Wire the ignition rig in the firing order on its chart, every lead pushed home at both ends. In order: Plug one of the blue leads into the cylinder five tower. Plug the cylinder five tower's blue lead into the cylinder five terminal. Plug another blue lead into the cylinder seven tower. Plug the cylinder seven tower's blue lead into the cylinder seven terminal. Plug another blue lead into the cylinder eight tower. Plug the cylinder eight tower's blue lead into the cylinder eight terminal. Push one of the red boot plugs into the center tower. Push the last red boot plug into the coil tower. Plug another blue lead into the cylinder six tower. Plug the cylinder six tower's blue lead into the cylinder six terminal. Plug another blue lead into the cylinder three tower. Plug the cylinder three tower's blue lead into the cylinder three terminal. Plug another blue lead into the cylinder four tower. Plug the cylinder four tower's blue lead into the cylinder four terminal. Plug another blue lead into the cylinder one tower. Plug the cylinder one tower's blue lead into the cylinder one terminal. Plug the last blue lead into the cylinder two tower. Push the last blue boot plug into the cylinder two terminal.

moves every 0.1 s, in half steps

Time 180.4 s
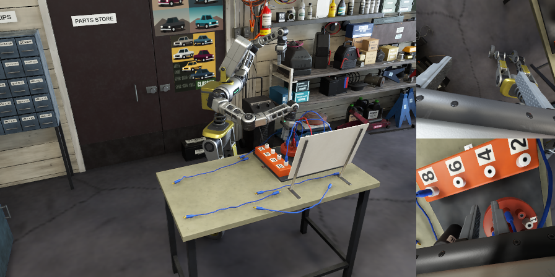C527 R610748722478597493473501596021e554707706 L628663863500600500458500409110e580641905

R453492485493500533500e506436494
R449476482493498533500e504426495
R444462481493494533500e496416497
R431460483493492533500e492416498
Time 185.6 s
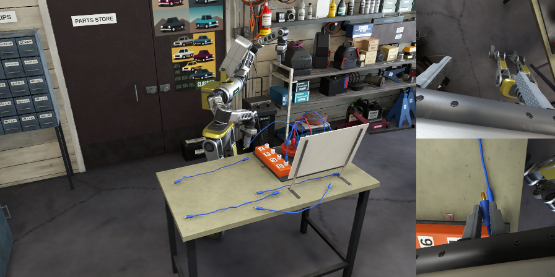C527 R554763729489599488448505585015e512688686 L628663863500600500458500409110e580642905

R543466458518502467500
R547474453517502465500
R549478453517504465500
R551480452518504467500
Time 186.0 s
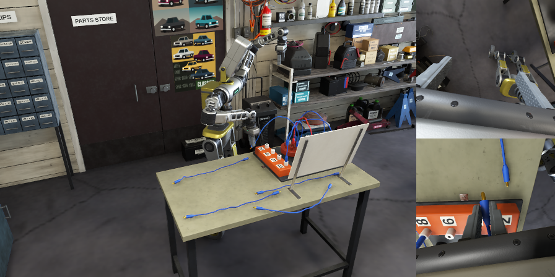C527 R564757719514599501451506587015e493691686 L628663863500600500458500409110e580642905

R551482452518504467500
R551484452520504466500
R551486452520504466500
R554486452520502466500
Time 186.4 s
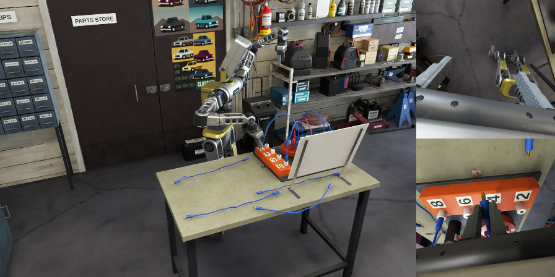C527 R574753710535593513454504589015e484694688 L628663863500600500458500409110e580642905

R557486458520502466500
R562490464520504466500
R566496475520504466500
R570504494521502468500e533498489
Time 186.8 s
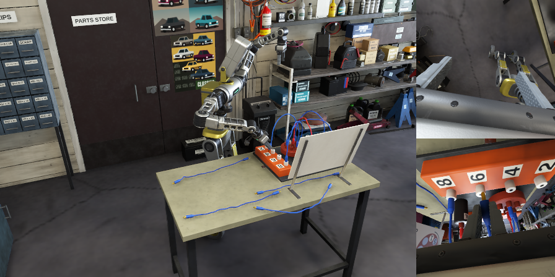C527 R588751701559576527457502590015e485694688 L628663863500600500458500409110e580642905

R568512511519502472500e542500489
R558520518512502480500e546504488
R546526521506500490500e546504493
R528526514
